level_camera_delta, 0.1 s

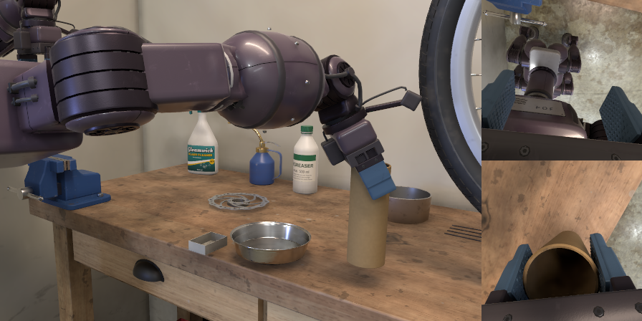R 212 167 695, 48 88 -2, -4 0 -100, 59. L -428 10 996, 0 100 0, 79 0 -61, 94. Camera 335, 0 19 98, 100 0 0

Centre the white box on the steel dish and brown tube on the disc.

R484487536500499500496 L500500500
